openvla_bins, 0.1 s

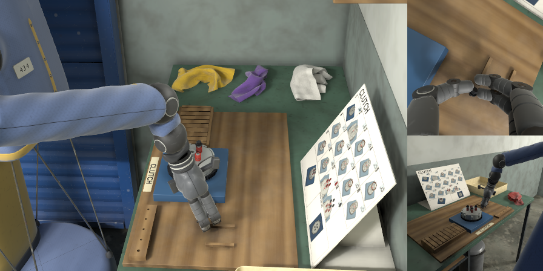R 10 211 1442, 33 79 52, 32 42 -85, 3, tips 0 -15 158, 15 8 159, -15 14 160. Base. Camera 1805, -3 -83 -56

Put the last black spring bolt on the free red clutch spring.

128 122 124 130 131 134 1 128 128 128 128 128 128 128 128 128 128 128 128
